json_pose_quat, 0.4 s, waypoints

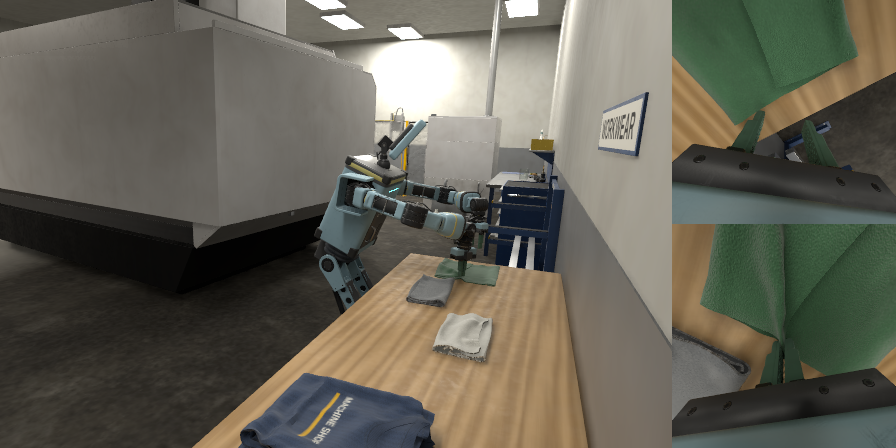R 539 -147 835, -1 -1 -100, 70 71 -1, 4. L 566 138 910, 1 1 -100, -70 71 0, 53. Base. Camera 756 -2111 1449, -39 90 -20, 92 40 2
{"right": {"position": [0.539, -0.147, 0.835], "rotation": [0.001, -0.380, -0.925, 0.004], "gripper": 0.004}, "left": {"position": [0.566, 0.138, 0.910], "rotation": [0.006, -0.380, 0.925, 0.004], "gripper": 0.053}, "base": [0.000, 0.000, 0.000]}

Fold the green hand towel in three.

{"right": {"position": [0.539, -0.148, 0.835], "rotation": [0.000, -0.381, -0.925, 0.004], "gripper": 0.000}, "left": {"position": [0.560, 0.125, 0.894], "rotation": [0.002, -0.360, 0.933, 0.003]}}
